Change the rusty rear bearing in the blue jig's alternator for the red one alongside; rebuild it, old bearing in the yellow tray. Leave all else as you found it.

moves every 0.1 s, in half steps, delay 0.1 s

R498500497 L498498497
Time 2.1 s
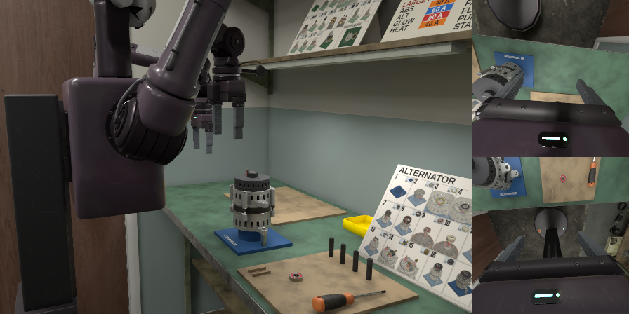C510 R493531490500600500543500410110e496453410 L469556593500600500457500590110e398471573

R498494497 L498494497
R498482497e499484503 L499482498e506484501
R499468496e502468503 L501466497e506466501
R499456496e499458503 L499454496e504456499
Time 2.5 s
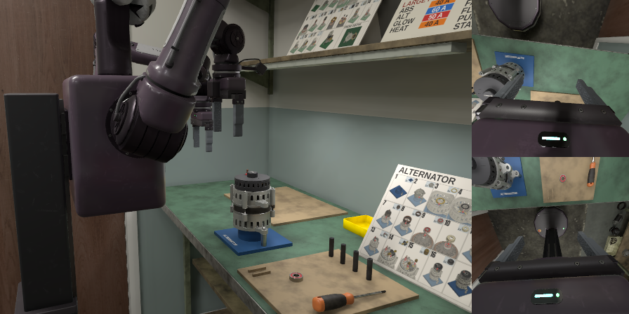C510 R493528490500600500543500410110e495452410 L469554593500600500457500590110e398470573

R499450496e495456503 L497448495e503456498
R498450497e495456503 L498450497e503456498
R498456497e501458504 L499456498e506458501
R499460498e502460503 L499458498e506458501
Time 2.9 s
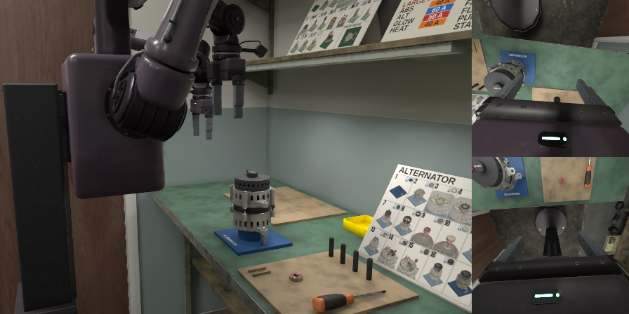C510 R493518490500600500543500410110e494442409 L469543593500600500457500590110e398460572

R499460498e501460504 L499458496e506460501
R499460496e502460503 L499460496e504460502
R499458496e502458503 L498458497e504460502
R498464497e505460504 L498462497e504460502
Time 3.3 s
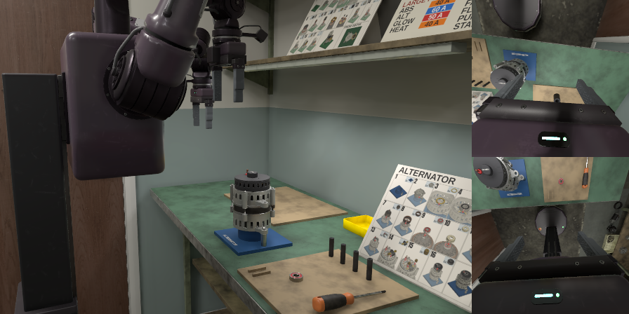C510 R493510490500600500543500410110e495433410 L469535593500600500457500590110e398451572

R498476497e508466505 L498474497e505468504
hold
hold
hold
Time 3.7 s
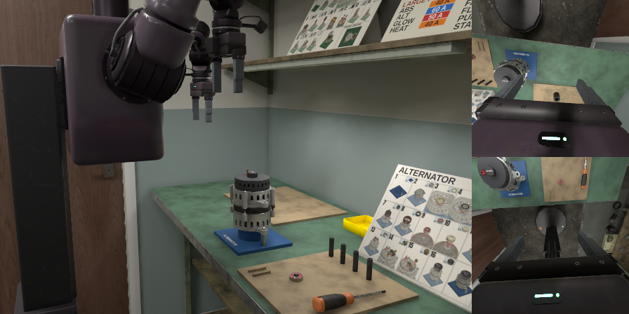C510 R493505490500600500543500410110e496426410 L469530593500600500457500590110e398445573

hold
hold
B500501500
B501508499
